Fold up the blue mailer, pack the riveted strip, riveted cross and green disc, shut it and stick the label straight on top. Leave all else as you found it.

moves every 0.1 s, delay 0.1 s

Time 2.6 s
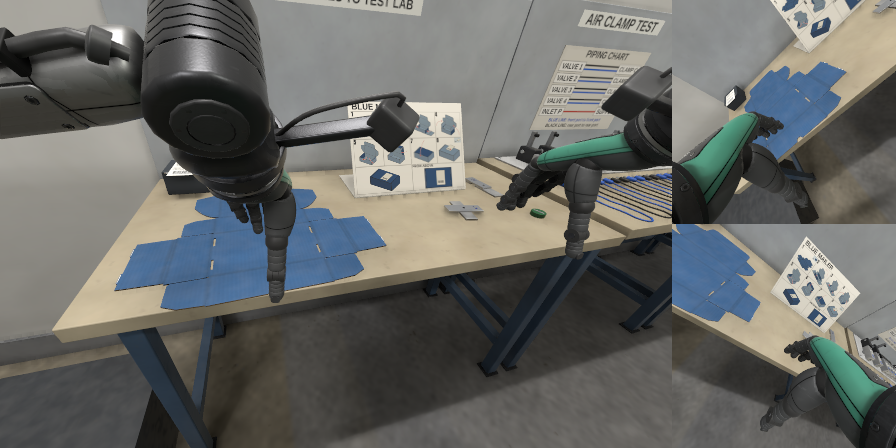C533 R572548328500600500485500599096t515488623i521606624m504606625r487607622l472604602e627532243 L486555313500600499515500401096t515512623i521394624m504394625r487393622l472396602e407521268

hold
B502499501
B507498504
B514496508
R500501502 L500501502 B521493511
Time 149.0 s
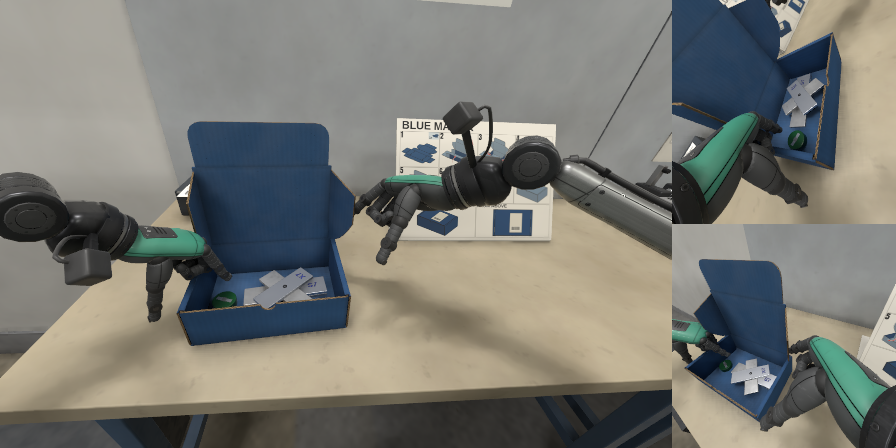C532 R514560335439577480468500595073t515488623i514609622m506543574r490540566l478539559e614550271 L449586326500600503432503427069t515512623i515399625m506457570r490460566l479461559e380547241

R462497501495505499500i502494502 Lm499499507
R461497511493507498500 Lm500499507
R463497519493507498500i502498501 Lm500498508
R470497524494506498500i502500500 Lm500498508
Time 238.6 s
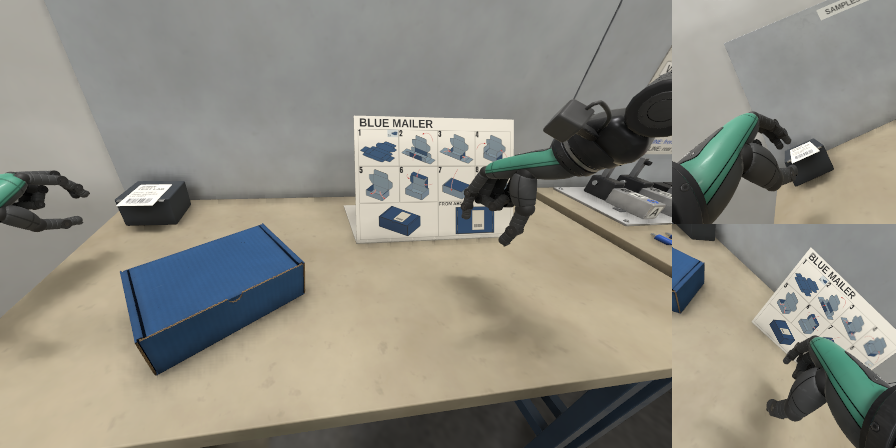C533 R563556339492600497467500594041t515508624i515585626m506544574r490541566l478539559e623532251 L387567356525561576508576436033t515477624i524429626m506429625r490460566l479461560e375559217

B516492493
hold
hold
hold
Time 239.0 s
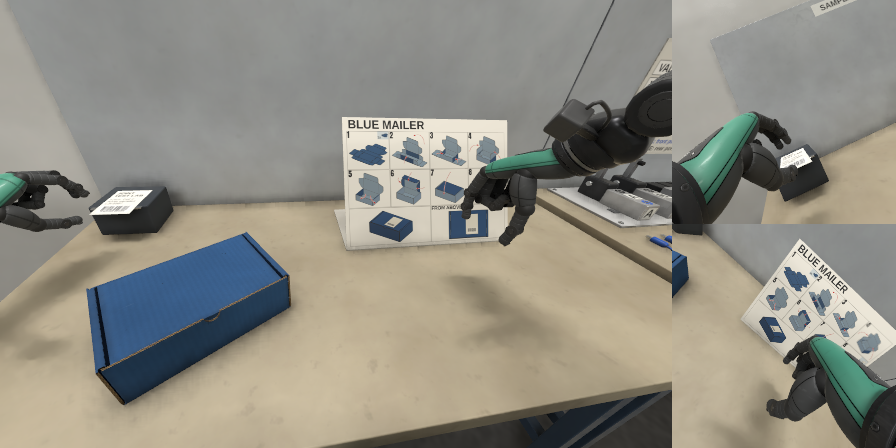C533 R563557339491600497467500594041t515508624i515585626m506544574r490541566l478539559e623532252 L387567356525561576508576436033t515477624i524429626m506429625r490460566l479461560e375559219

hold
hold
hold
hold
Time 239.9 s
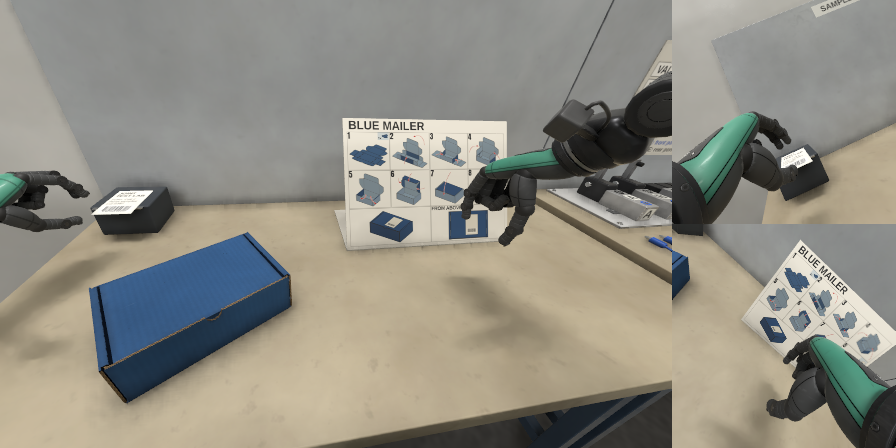C533 R563556339492600497467500594041t515508624i515585626m506544574r490541566l478539559e624532253 L387567356525560576508577436033t515477624i524429626m506429625r490460566l479461560e376559220

L502499500500499500500
hold
hold
hold
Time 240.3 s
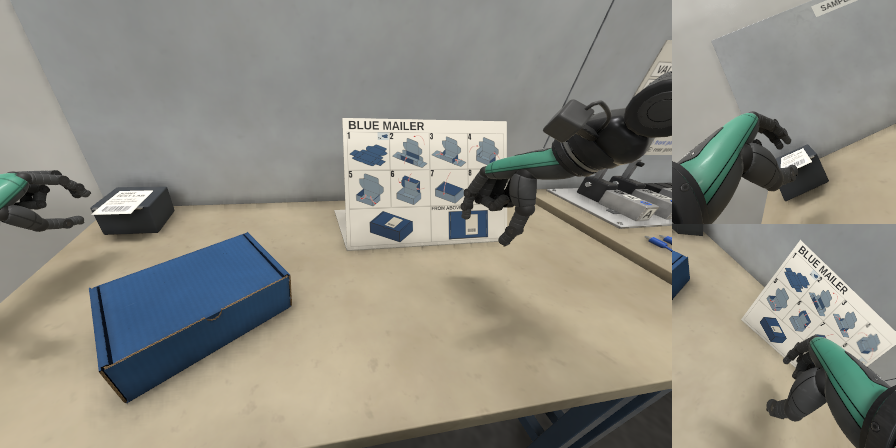C533 R563556339492600497467500594041t515508624i515585626m506544574r490541566l478539559e624532253 L387567356524560576509577436033t515477624i524429626m506429625r490460566l479461560e376558220

hold
L497513511
L495525521
L494532527
L494524526500499500500
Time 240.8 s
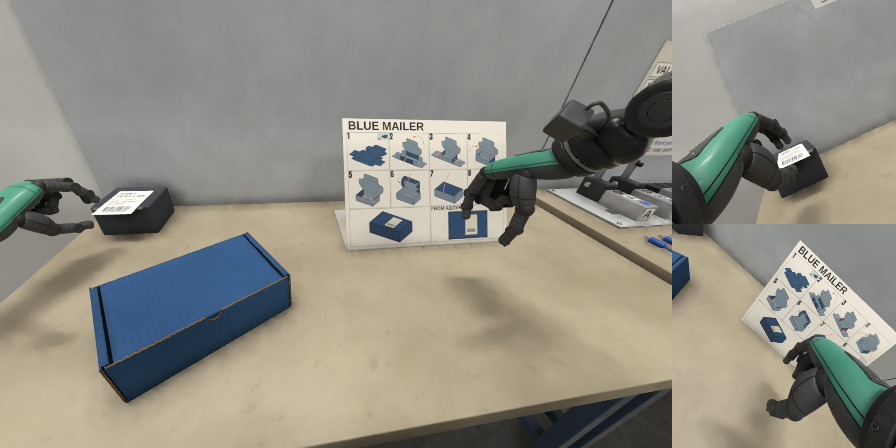C533 R563556339492600497467500594041t515508624i515585626m506544574r490541566l478539559e624532253 L386573361524561576508576436033t515477624i524429626m506429625r490460566l479461560e378564224

L495515524
L496507522501499500500
L496503521
L496502520
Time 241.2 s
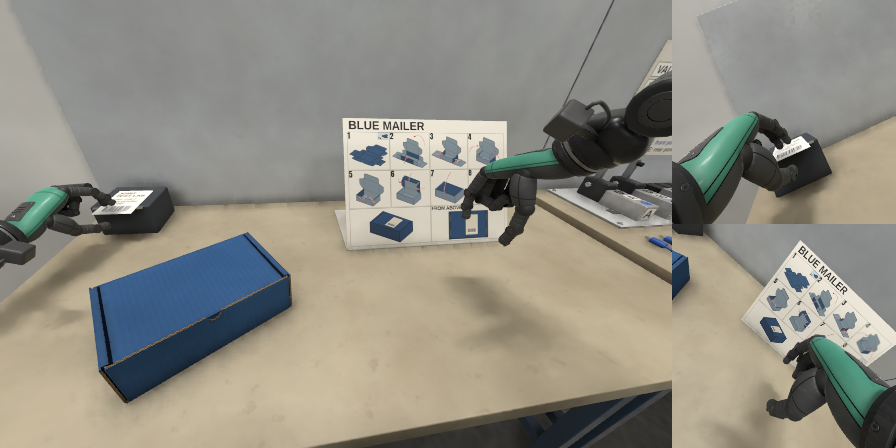C533 R563556339492600497467500594041t515508624i515585626m506544574r490541566l478539559e624532253 L385579371524560576509577437033t515477624i524429626m506429625r490460566l479461560e385572235

L498500513
hold
hold
hold
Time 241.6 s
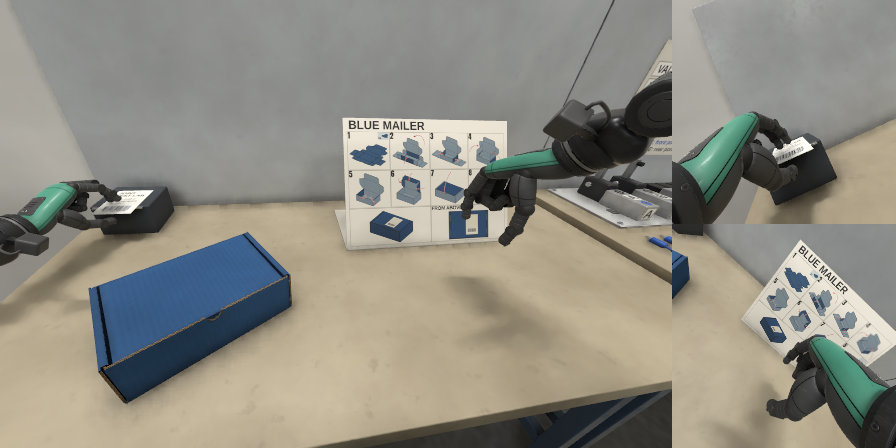C533 R563556339492600497467500594041t515508624i515585626m506544574r490541566l478539559e624532253 L384579376524560576509577437033t515477624i524429626m506429625r490460566l479461560e388573241

hold
L500499500t500495500i500506500m500505500
L500498500
L500496500t500495500i500506500
Lt500496500i500506500m500505500
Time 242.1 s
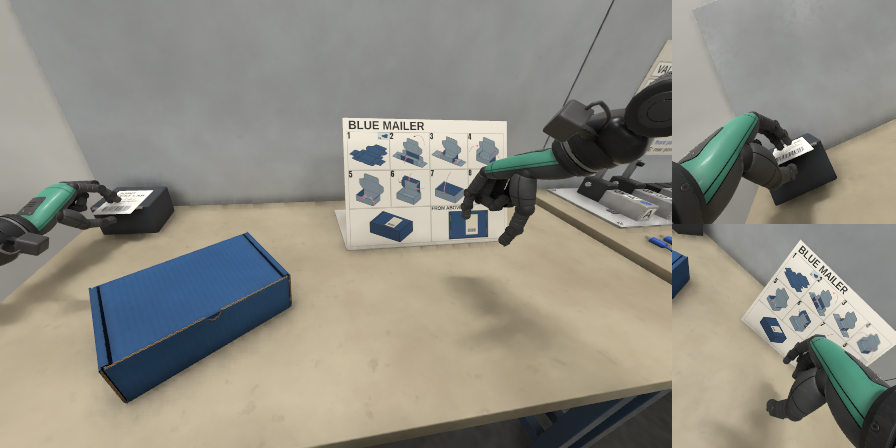C533 R563556339492600497467500594041t515508624i515585626m506544574r490541566l478539559e624532253 L384579376524560576509577437026t515474624i524433626m506433625r490460566l479461560e388573241

L500497499t500496500i500506500m500505500
Lt500496500i500506500m500505500
L500498499t500496500i500506500m500505500
Lt500496500i500506500m500505500
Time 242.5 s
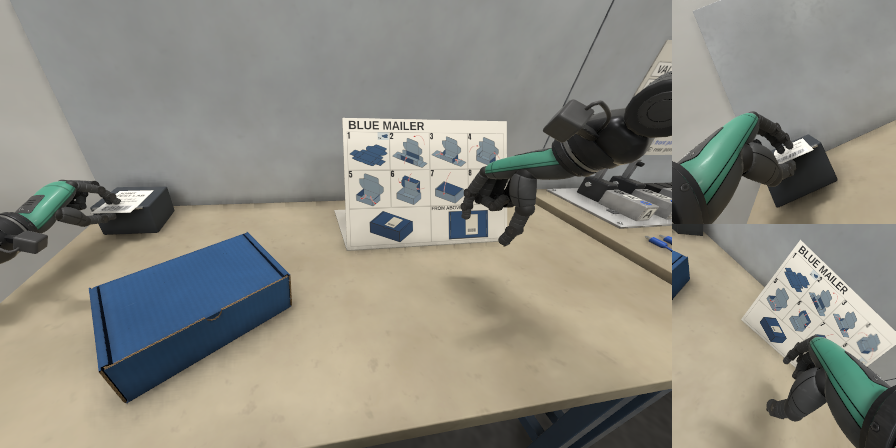C533 R563556339492600497467500594041t515508624i515585626m506544574r490541566l478539559e624532253 L384578375524560576509577437015t515469624i524440626m506438625r490460566l479461560e388573241

Lt500496500i500506500m500505500
Lt500496500i500506500m500505500
Lt500496500m500505500
Lt500496500m500505500
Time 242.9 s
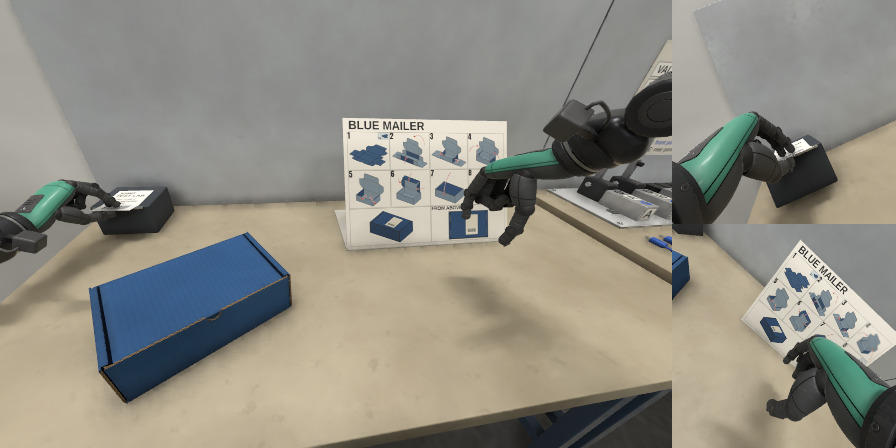C533 R563556339492600497467500594041t515508624i515585626m506544574r490541566l478539559e624532253 L384578375524560576509577437004t515464624i524447626m506444625r490460566l479461560e388573241

Lt500499500i499503499m500501500
Lt500495498i498505498m500502498r500500499l500500499
Lt501493497i498506498m500503497r500500497l501500497
Li499505498
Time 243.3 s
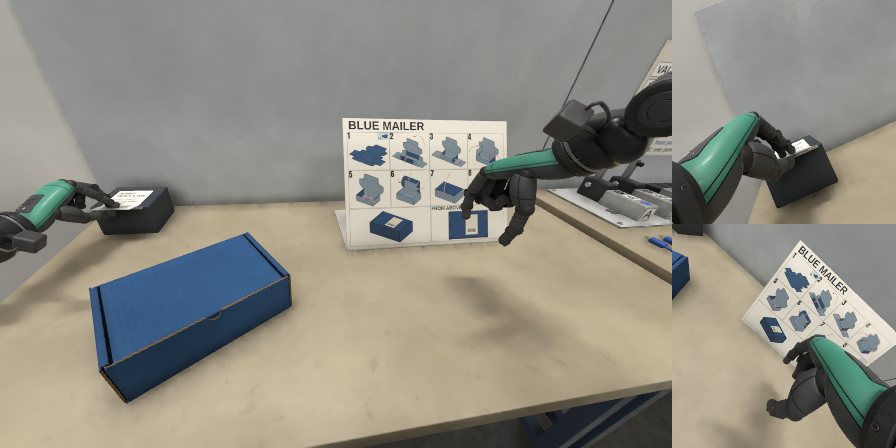C533 R563556339492600497467500594041t515508624i515585626m506544574r490541566l478539559e624532253 L384578375524560576509577437001t515463625i524449626m506446626r490460566l478461560e388573241

Lt501493498i499506498m500504498r500500497
Lm500504499r500500497l501500498
Ll500500498
Lr500500497l500500498
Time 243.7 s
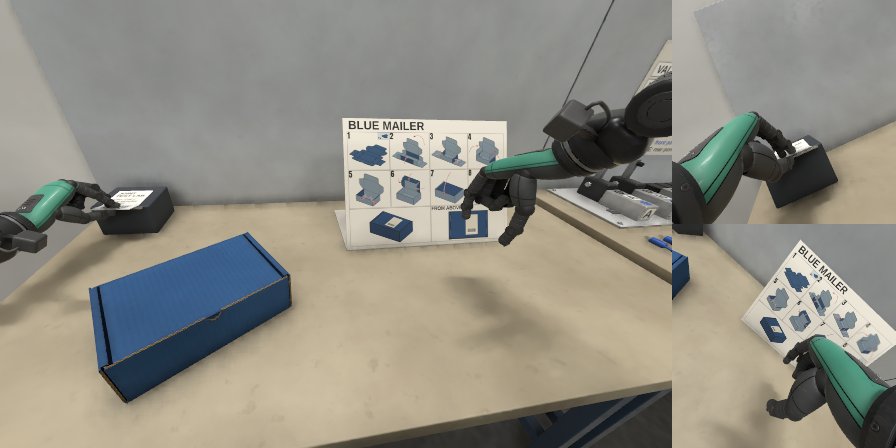C533 R563556339492600497467500594041t515508624i515585626m506544574r490541566l478539559e624532253 L384578375524560576509577437000t515462624i524449626m506446625r490460562l479461557e388573241

Lr500500497l500500498
Ll500499498
hold
L499497500r500499499l500499499
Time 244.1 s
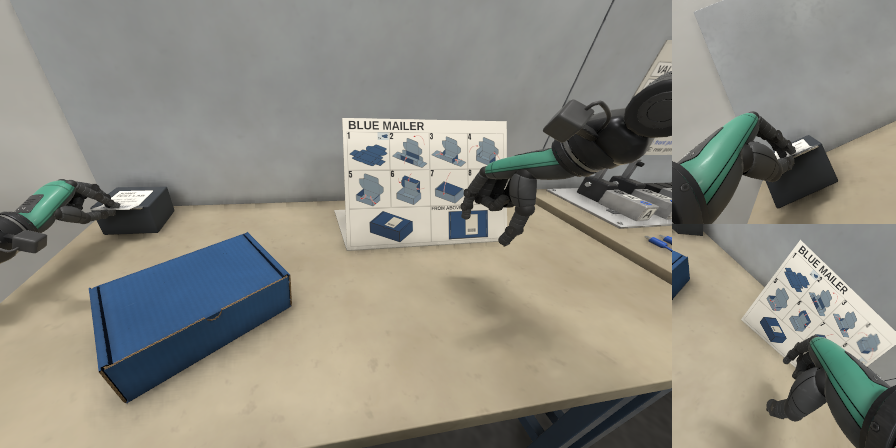C533 R563556339492600497467500594041t515508624i515585626m506544574r490541566l478539559e624532253 L384578375524560576509577437000t515462624i524450626m507447625r490460559l479460554e388573241

L499490502
L499481504e494484503
L499476505r500499499l500499499
L499471505
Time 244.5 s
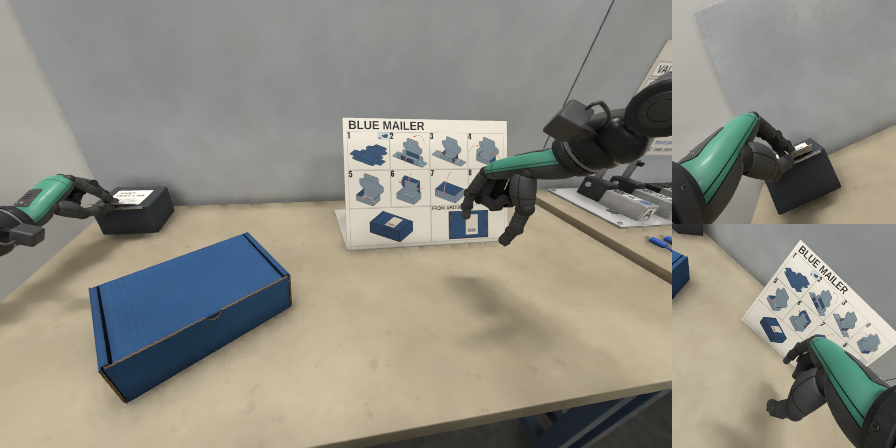C533 R563556339492600497467500594041t515508624i515585626m506544574r490541566l478539559e624532252 L384575376524560576509577437000t515462624i524450626m506448625r490459558l478459553e387570242

L499467506m500500499r499499499
L500462508t500496499i499503499r499499500l501500501
L500462508499500499500r500500501
L506464507i499502499l501501502
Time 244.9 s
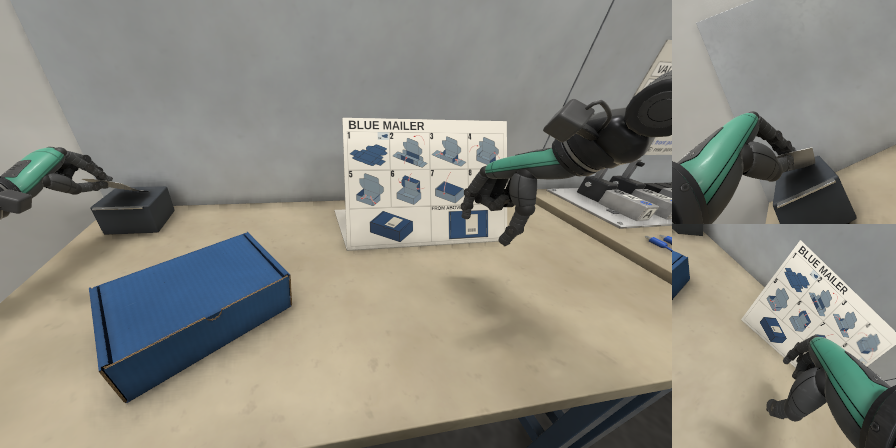C533 R563556339492600497467500594041t515508624i515585626m506544574r490541566l478539559e624532253 L384562379524560576509577437000t515461624i524451625m506447625r490458557l478459552e385562245

L514468504497499500500r500500501
L524475501496499500500e492463496
L529483497495498499500e491458493
L532490494494498499500t502495498i500499500m499503499e494465493
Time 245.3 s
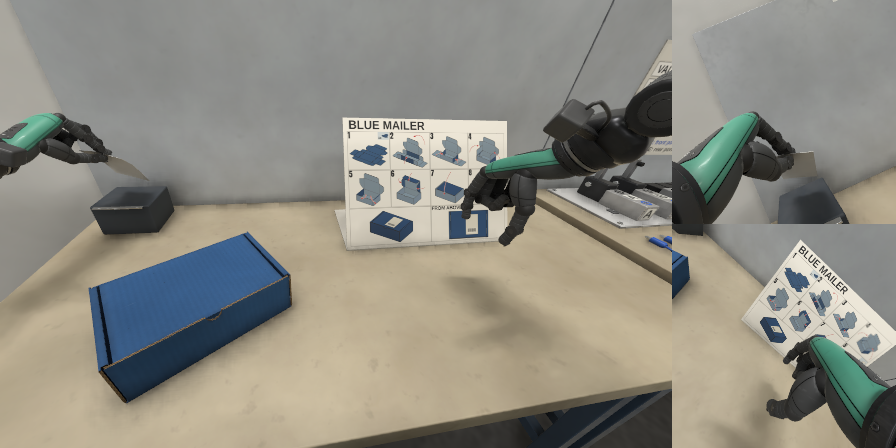C533 R563556339492600497467500594041t515508624i515585626m506544574r490541566l478539559e624532253 L389549381523563574509575434000t515462624i523452625m507447625r490458559l479459554e383550246

L536494493493499499500e497481494
L539496493493498499500t502493498l500500499
L541498492492498499500t502492498r500500499
L547495491492497499500i501500500
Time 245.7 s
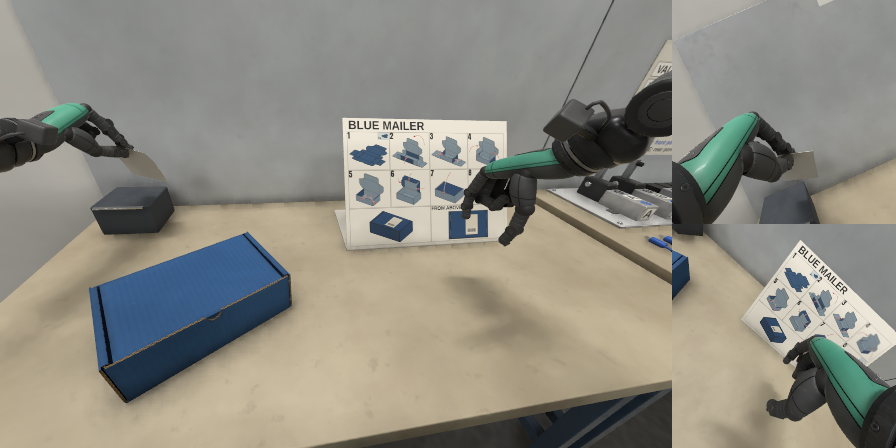C533 R563556339492600497467500594041t515508624i515585626m506544574r490541566l478539559e624532253 L403546378522569569511569428000t515462624i523452625m506447625r490458559l479459554e382541244

L557495488490497499500r500499499l500499499
L565496487489497499500r500499499
L567496487489497499500e513491520
L567496487488498499500e517488524
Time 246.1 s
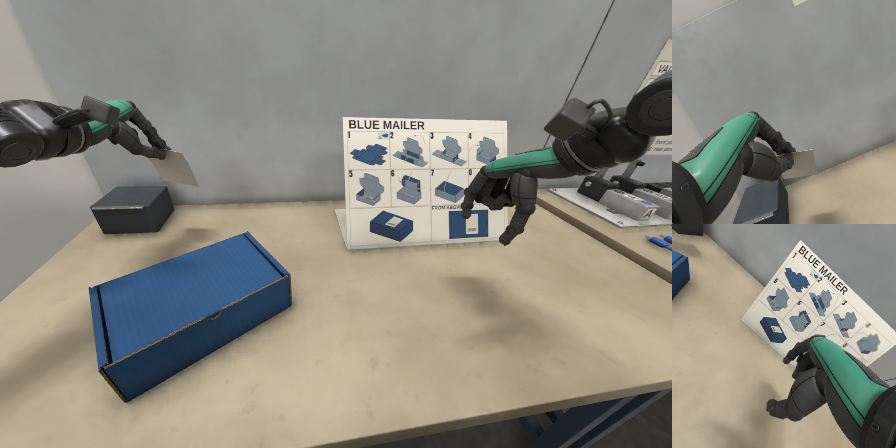C533 R563556339492600497467500594041t515508624i515585626m506544574r490541566l478539559e624532253 L424545373521577560515559420000t515462624i524452625m506447625r490458558l478459553e384541248

L567496487488498499500e522486528
L553497489490498499500e520489524
L528498494
hold
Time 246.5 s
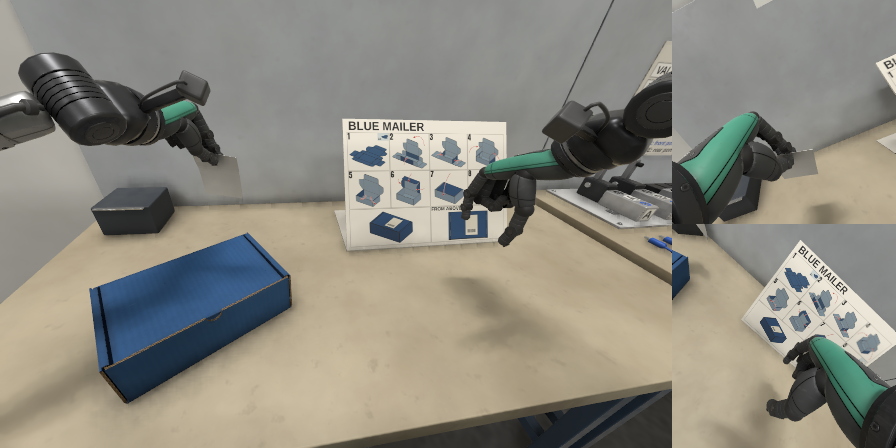C533 R563556339492600497467500594041t515508624i515585626m506544574r490541566l478539559e624532253 L450544368520585549519546413000t515461624i524452625m506447625r490458558l478458552e391536258

L499500500t501495498m500502499
Lr500501501l501501501
B500500501
Lt501495499 B498500509
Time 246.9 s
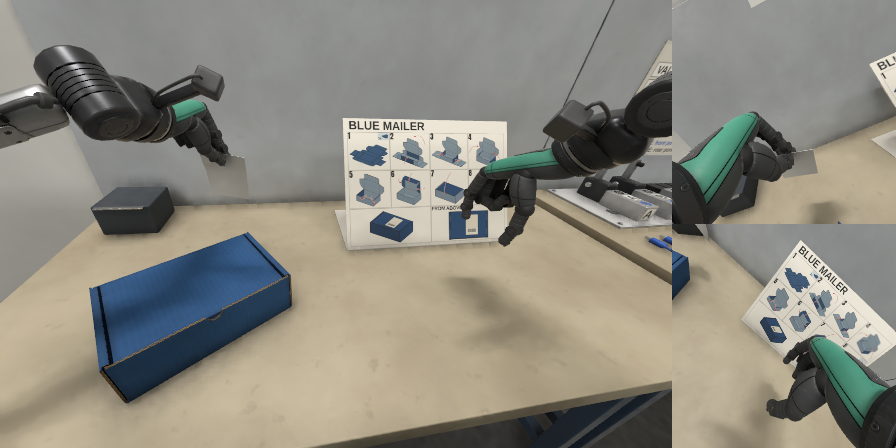C533 R563556339492600497467500594041t515508624i515585626m506544574r490541566l478539559e624532253 L452544367520586548519545413000t515462624i524452625m506447625r490458558l478459553e392536259

B495500524
B492501542
L498498498 B490501556
B488501566
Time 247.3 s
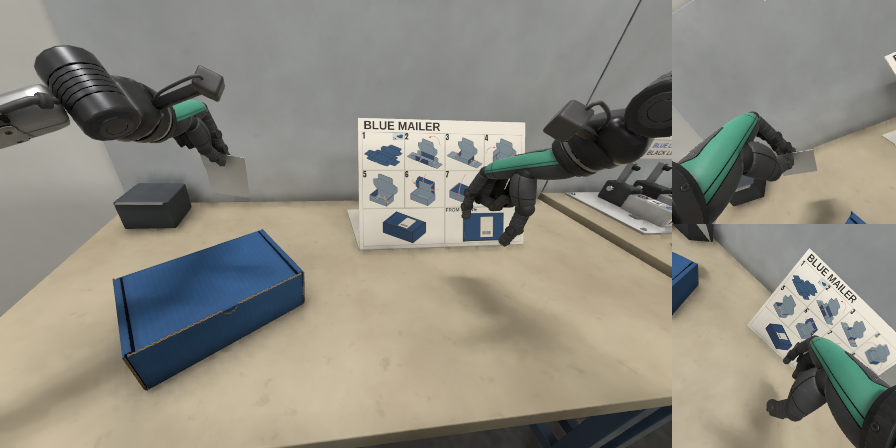C533 R563557339491600497467500594041t515508624i515585626m506544574r490541566l478539559e623532252 L452544367519586548519544412000t515462624i524452625m506447625r490459559l479459553e392536259

B486501572
B486501571
B487501565
B490501554
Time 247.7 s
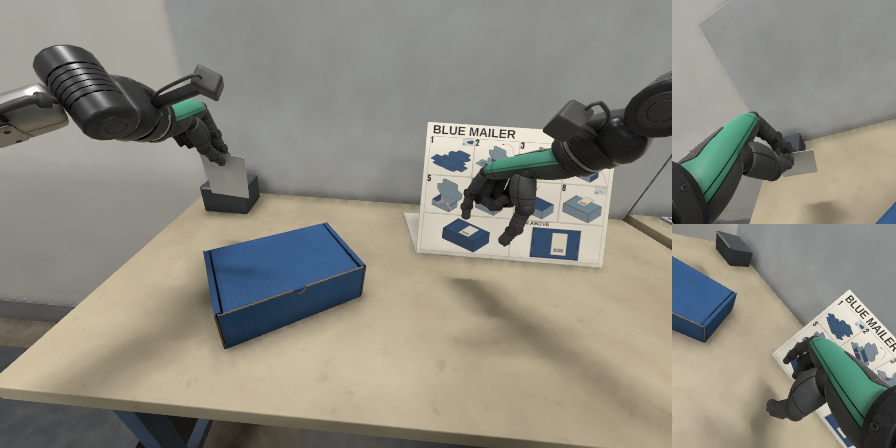C533 R563556339492600497467500594041t515508624i515585626m506544574r490541566l478539559e624532253 L452544367520586548519545412000t515462624i524452625m506447625r490459559l479459553e392536259

B493501540
B496500521
hold
hold
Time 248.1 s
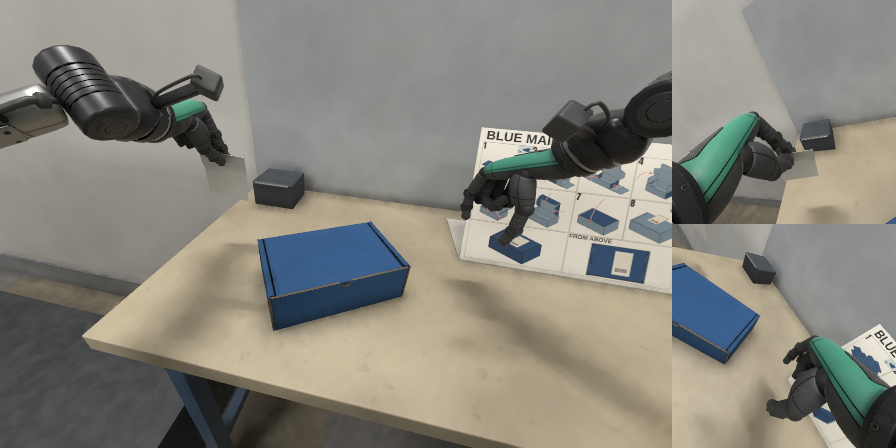C533 R563556339492600497467500594041t515508624i515585626m506544574r490541566l478539559e624532253 L452544367520586548519545413000t515462624i524452625m506447625r490459559l479459553e392536259

hold
hold
R489500509497489495500 L520501494504496500500
R480502519495478491500 L542502489509493501500
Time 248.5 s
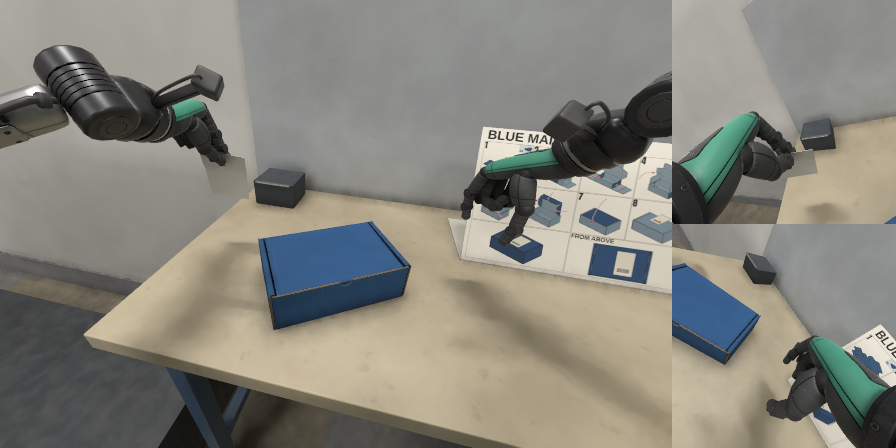C533 R563556339492600497467500594041t515508624i515585626m506544574r490541566l478539559e624532253 L452544367520586548519545412000t515462624i524452625m506447625r490459559l479459553e392536259

R474503525493472488500 L556503486511491501500
R474503525493471488500 L555504487511490501500t501493498e528502525
R473502524493471488500 L555503486511490501500e534500527
R473502524494472489500 L554502486512491501500i499501500m500503499r500499499e540501528
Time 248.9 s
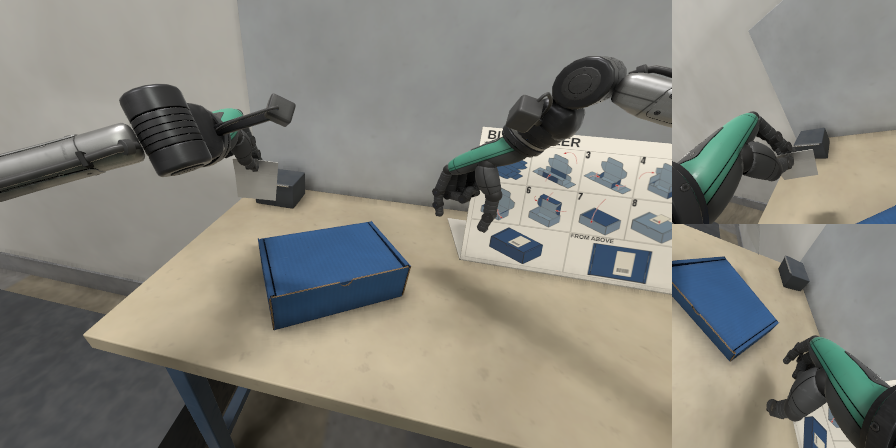C533 R555557347508599488438514577041t515508624i515585626m506544574r490541566l478539559e613522268 L470545363513579560528556422000t515462624i524452625m506447625r490459559l479459553e400537266

R473503523494472489500 L554504486511491501500l500499499e546503528
R474502524494471488500 L554504487511491501500e550502526
R474502523493471488500 L554503487511490501500i499503499e556501523
R475502521494474489500 L550503487510491501500e556502518
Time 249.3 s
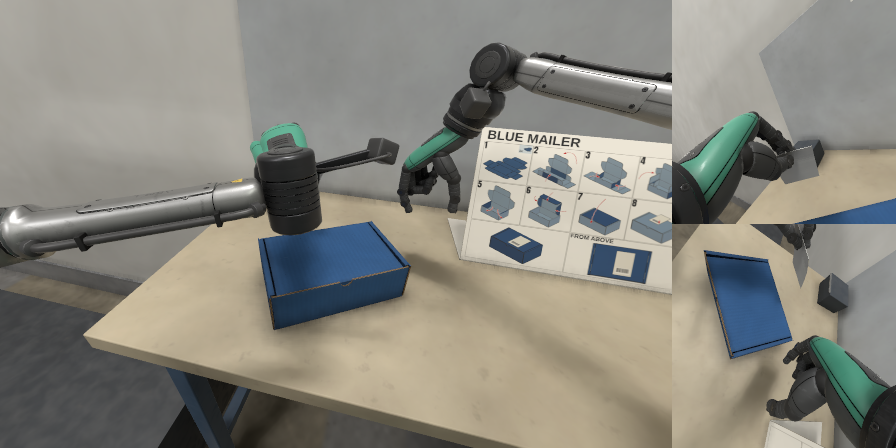C533 R544558357529595487416532545041t515508624i515585626m506544574r490541566l478539559e593517284 L491546357503568573536568436000t515461624i524450626m506448625r490458558l479459553e417538277

R483500513496483493500 L533502491506494501500m500502499e538501510
R494499505499493497500 L513501496t501495498m500501499
L501499499501500500500t501496498r500500501l500501501
hold
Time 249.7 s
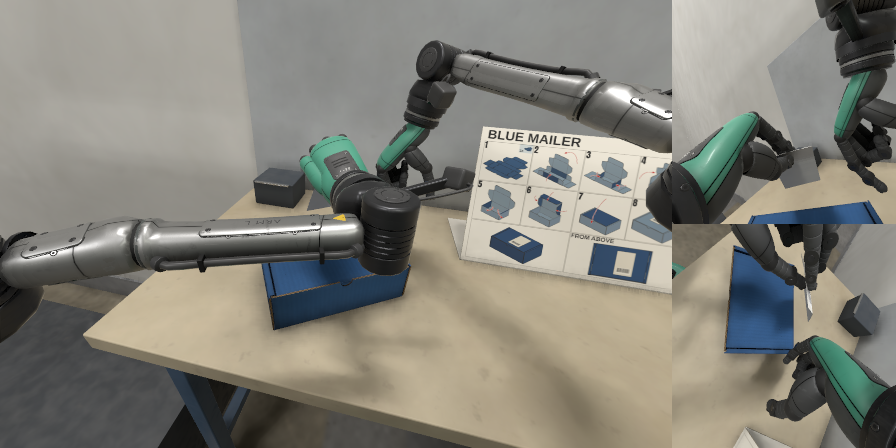C533 R538559363541591490412542520041t515508624i515585626m506544574r490541566l478539559e576517293 L505547354495561579541574446000t515461624i524450626m506447625r490458558l478459552e433538282

Lr500501501
R500500500 L499507500500501500500
L499518499500503501500
L500526495500503501500
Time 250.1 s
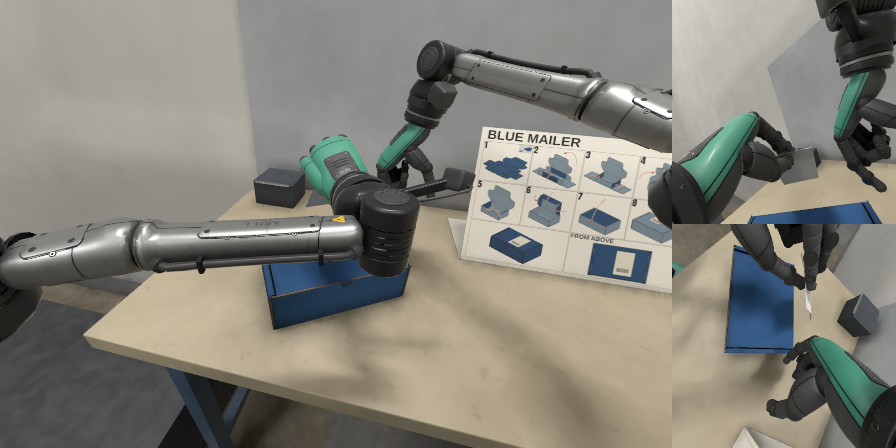C533 R538559363541591490412542521041t515508624i515585626m506544574r490541566l478539559e576517293 L505547354496560580540574446000t515461623i524451625m506447624r490458559l478459553e433539282

L502526490500503501500e496509499
L505522485
L506519482
L507519481
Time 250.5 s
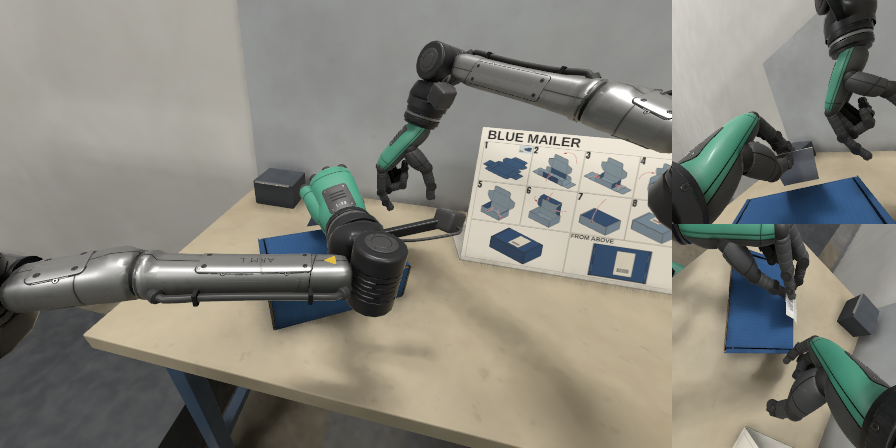C533 R538559363541591490412542521041t515508624i515585626m506544574r490541566l478539559e576517293 L505557351499560580537575445000t515461623i524451625m506447624r490459559l478460553e431543281

L507519482
L506520483
L505520484e506507501
L505519486
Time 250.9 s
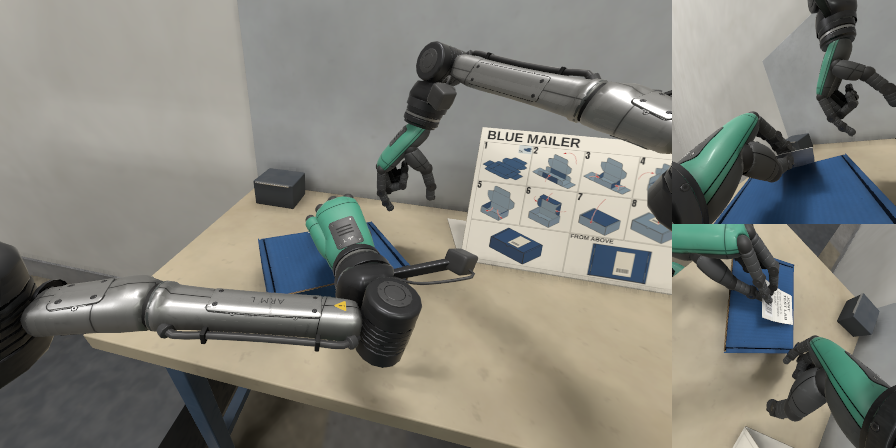C533 R538559363541591490412542521041t515508624i515585626m506544574r490541566l478539559e576517293 L508565343499560580537575445000t515461623i524451625m506447624r490459559l478460553e433548281

L505519488
L503515491
L502508495499500501500
hold
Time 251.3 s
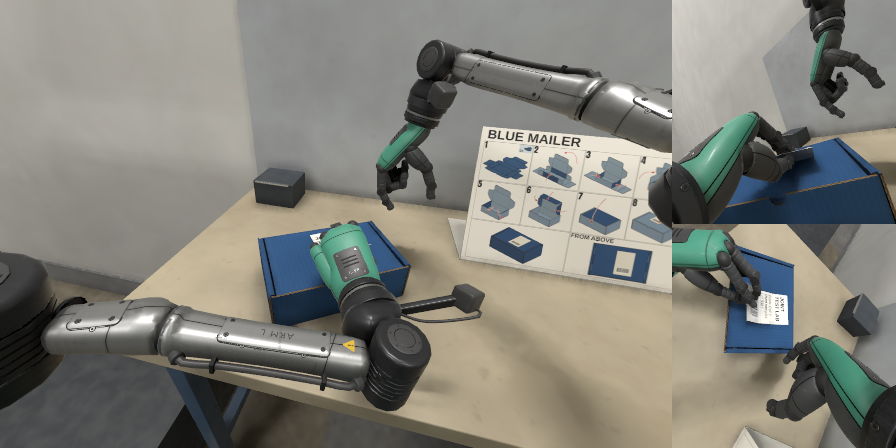C533 R538559363541591490412542521041t515508624i515585626m506544574r490541566l478539559e576517293 L510572338499560580537575445000t515461623i524451625m506447624r490459559l478460553e434551282

hold
hold
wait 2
L499499500
hold
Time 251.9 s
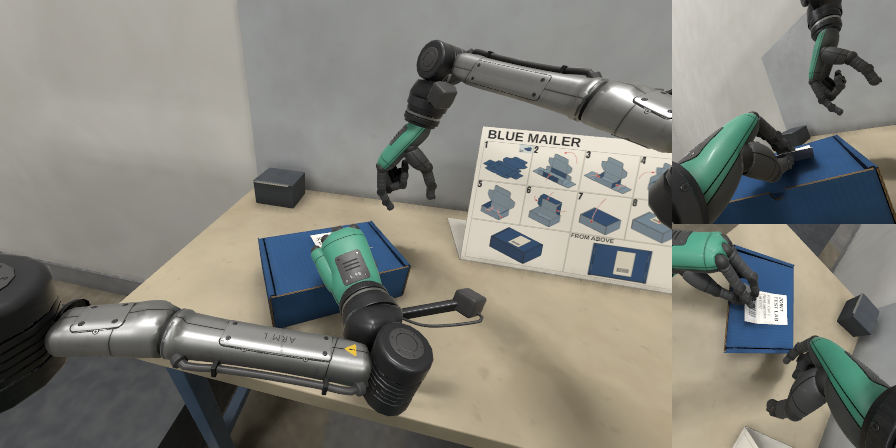C533 R538559363541591490412542521041t515508624i515585626m506544574r490541566l478539559e576517293 L510573338498561580537574444000t515461623i524451625m506447624r490459559l478460553e435551282

hold
hold
L498490505
L496480510
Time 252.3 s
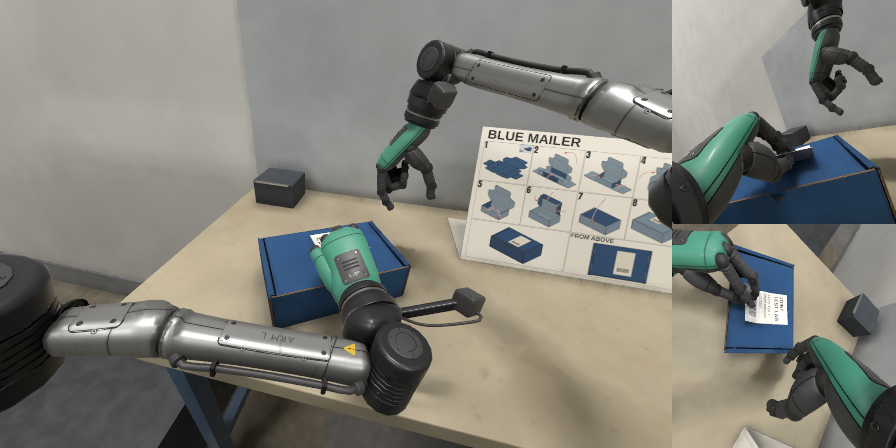C533 R538559363541591490412542521041t515508624i515585626m506544574r490541566l478539559e576517293 L510573338498561580537574444000t515461623i524451625m506447624r490459559l478460553e435551282

L495475513e494486500
L495475513500501500500e494485500
L496476514501502500500e492486499
L495477516501503500500
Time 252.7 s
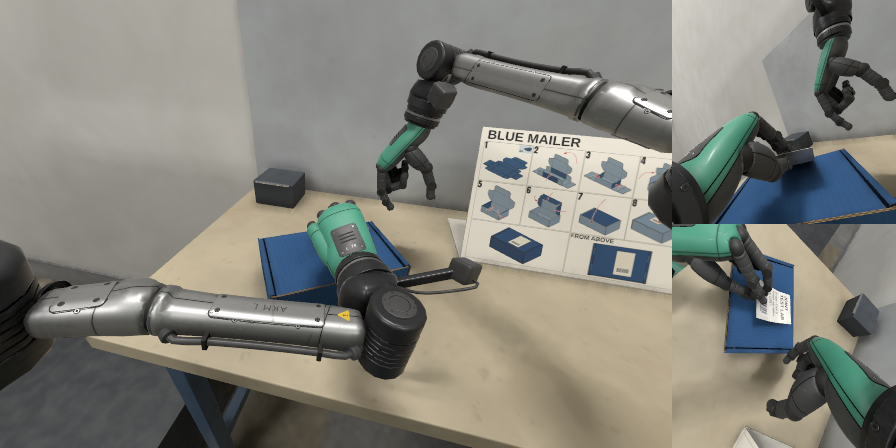C533 R538559363541591490412542521041t515508624i515585626m506544574r490541566l478539559e576517293 L508565343499561580536574444000t515461623i524451625m506447624r490459559l478460553e433546282

L495479518500504501500
L495479519500506501500
L495480519500507502500
L495483517500506501500
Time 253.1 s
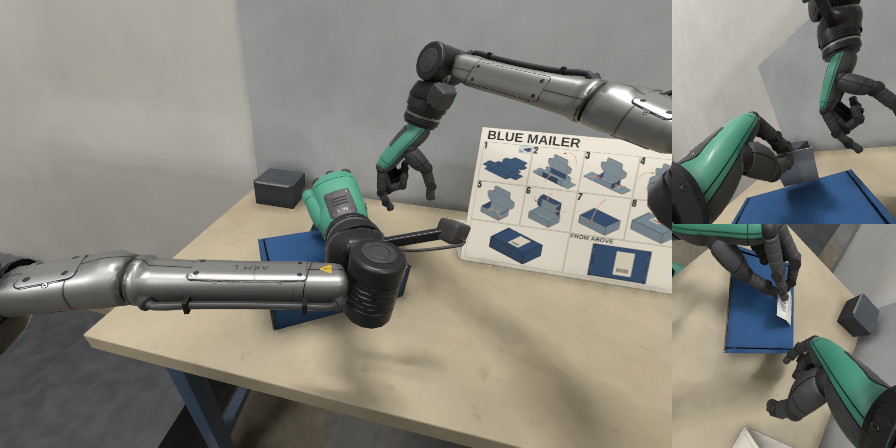C533 R538559363541591490412542521041t515508624i515585626m506544574r490541566l478539559e576517293 L507556350502561580532575442000t515461623i524451625m506447624r490459559l478460553e429542281

L498498506e494496498
L502514494501502500500
L505522484
L506522481
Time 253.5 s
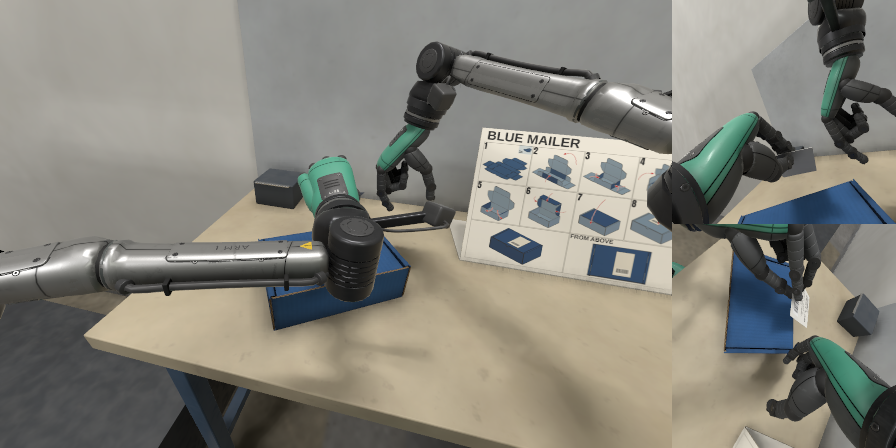C533 R538559363541591490412542521041t515508624i515585626m506544574r490541566l478539559e576517293 L506555353506560579528575441000t515461623i524451625m506447624r490459559l478460553e426541280

L507520480
L507520481e506508502
L506521482e506507502
L505521483
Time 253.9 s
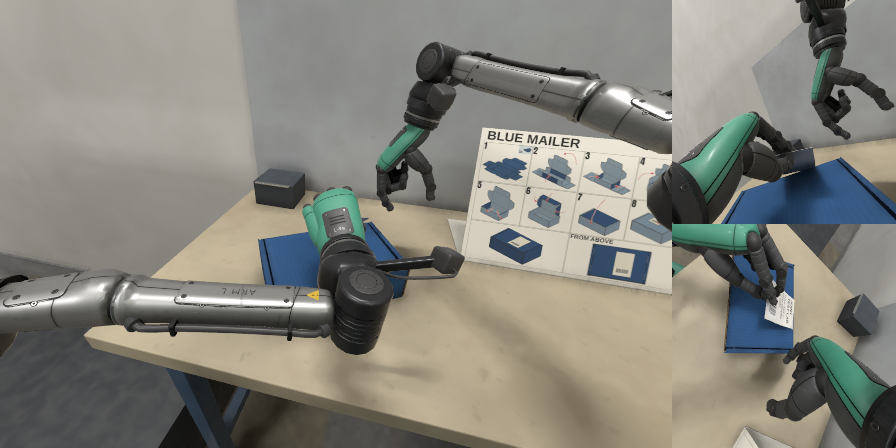C533 R538559363541591490412542521041t515508624i515585626m506544574r490541566l478539559e576517293 L508563345507560580528576441000t515461623i524451625m506447624r490459559l478460553e427545280

L504521486
L504519488
L503512492
hold
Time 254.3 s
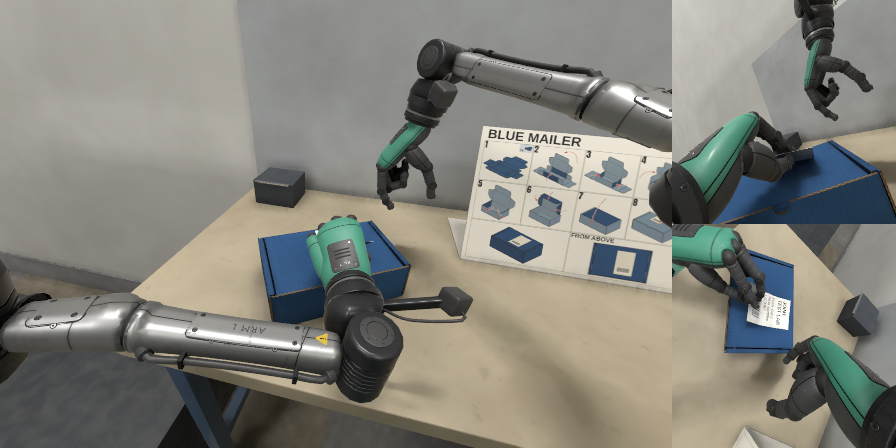C533 R538558363541591490412542521041t515508624i515585626m506544574r490541566l478539559e576517293 L510571339507560580528576441000t515461623i524451625m506447624r490459559l478460553e429549281

hold
L499500500
hold
L499495502
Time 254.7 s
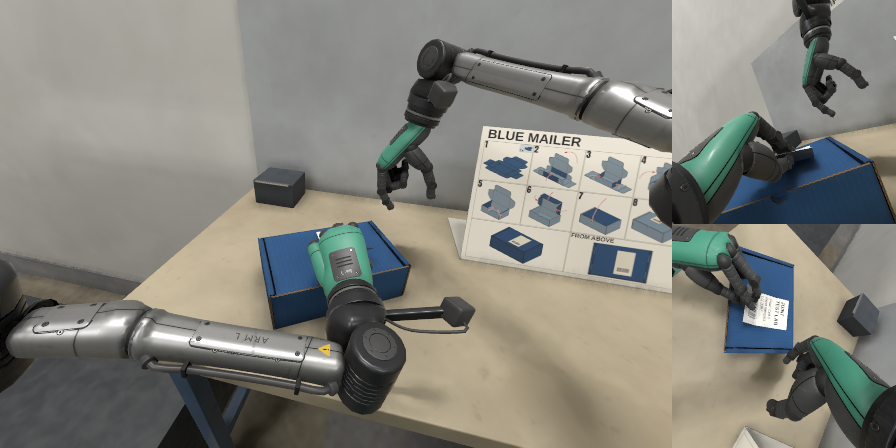C533 R538558363541591490412542521041t515508624i515585626m506544574r490541566l478539559e576517293 L510573339507560580528576441000t515461623i524451625m506447624r490459559l478460553e429550281

L498485507e498490500
L496477512
L495475513500499500500
L495477513
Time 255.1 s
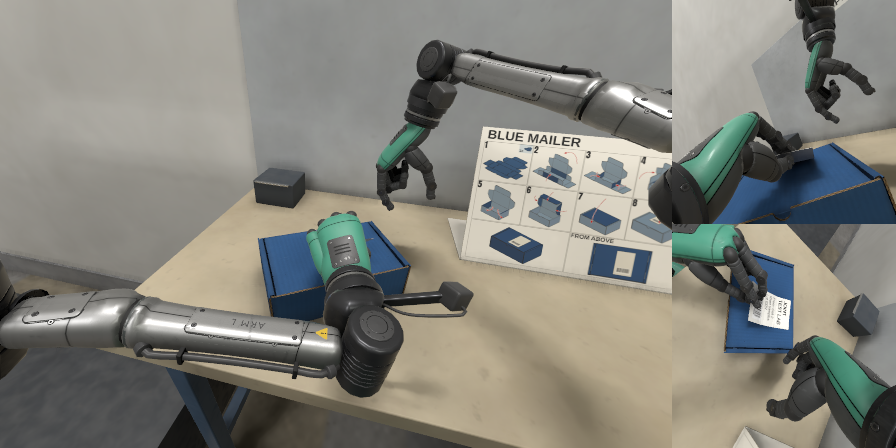C533 R538559363541591490412542521041t515508624i515585626m506544574r490541566l478539559e576517293 L509568341506560580528576441000t515461623i524451625m506447624r490459559l478460553e428547281

L495477515500498500500
L494478517500498499500e500489500
L495479517500497499500e502489501
L494479518500497499500e503490501
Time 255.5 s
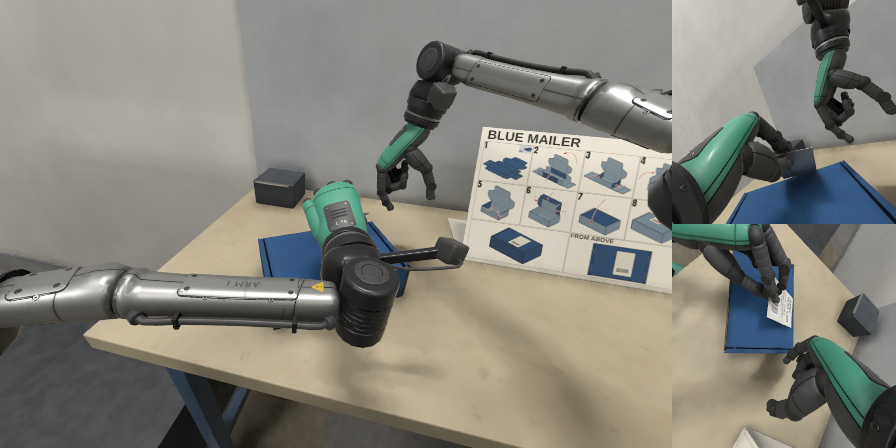C533 R538559363541591490412542521041t515508624i515585626m506544574r490541566l478539559e576517293 L507559347505560580530575441000t515461623i524451625m506447624r490459559l478460553e428544281

L495481518500496499500e504492501
L497489512
L501506500
L504520489
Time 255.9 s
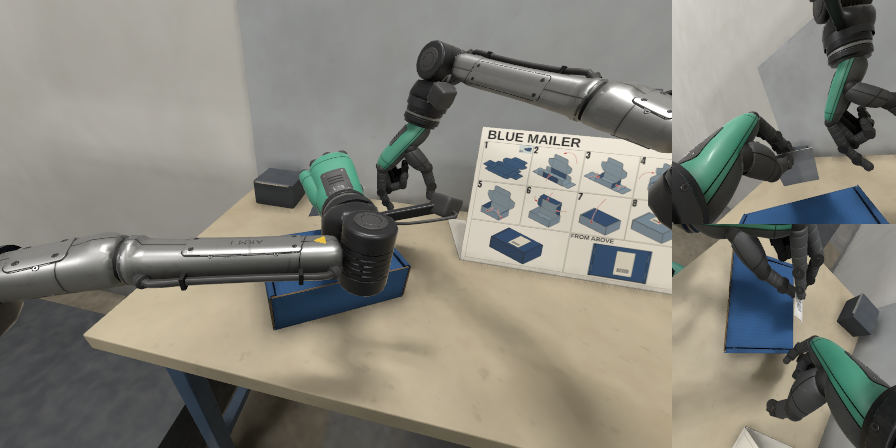C533 R538559363541591490412542521041t515508624i515585626m506544574r490541566l478539559e576517293 L505552354502560580534575443000t515461623i524451625m506447624r490459559l478460553e429540281

L506523482
L506521480
L506520480e505508501
L506520481e506507501
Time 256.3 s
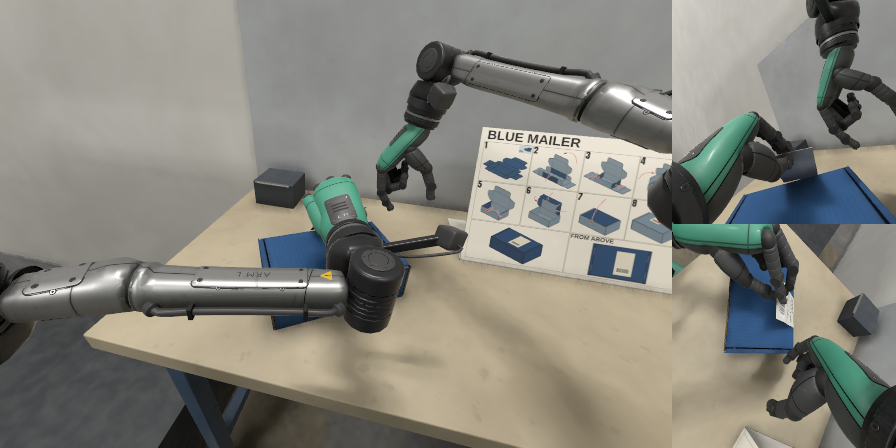C533 R538559363541591490412542521041t515508624i515585626m506544574r490541566l478539559e576517293 L507560349502560580533575443000t515461623i524451625m506447624r490459559l478460553e430545281

L506521483e506509501
L506521485e506510500
L505521487e506510500
L503515490
